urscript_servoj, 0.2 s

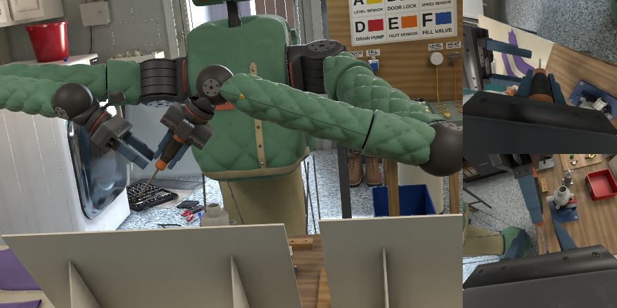R joints 116 70 -112 134 -55 47 140, 552 -170 220, 0 71 -70, 100 0 0, 55. L joints 73 30 -65 128 84 -71 -86, 552 -126 217, 0 -66 -75, 0 75 -66, 29. Torso joints 632. Camera 1869 260 584, -95 -17 -27, -14 98 -12
servoj([2.0251, 1.2164, -1.9599, 2.3325, -0.9676, 0.8197, 2.4463]) # right
rq_move(127) # right
servoj([1.2775, 0.5159, -1.1380, 2.2289, 1.4711, -1.2307, -1.4930]) # left
rq_move(188) # left
set_torso([0.632])

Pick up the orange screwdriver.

servoj([2.0492, 1.2520, -1.9360, 2.3185, -0.9214, 0.8813, 2.4209]) # right
servoj([1.3443, 0.5211, -1.1484, 2.2006, 1.5392, -1.3194, -1.3926]) # left
rq_move(255) # left
set_torso([0.631])
